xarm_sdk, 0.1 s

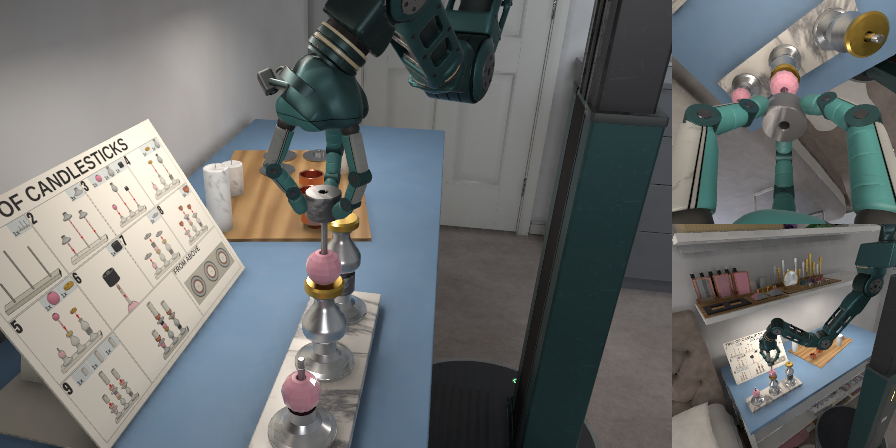R 268 469 1021, 0 0 -100, -87 -50 0, 35, tips 0 -25 152, 23 13 152, -23 13 152. Base. Camera 112 1040 1285, 21 -87 -45, -97 -24 1
arm.set_servo_cartesian([268.2, 469.0, 1020.7, -179.8, 0.0, -60.1])
arm.set_gripper_position(202)
arm.move_thumb(0.0, -25.2, 151.9)
arm.move_index(22.8, 13.2, 151.9)
arm.move_middle(-22.7, 13.1, 151.9)
base.move(0.0, 0.0, 0.0)

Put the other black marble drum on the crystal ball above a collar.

arm.set_servo_cartesian([268.2, 469.2, 1016.6, -179.7, 0.0, -60.1])
arm.set_gripper_position(119)
arm.move_thumb(0.0, -13.1, 147.3)
arm.move_index(8.8, 2.2, 144.9)
arm.move_middle(-8.7, 3.1, 144.9)
base.move(-0.1, 0.0, 0.0)
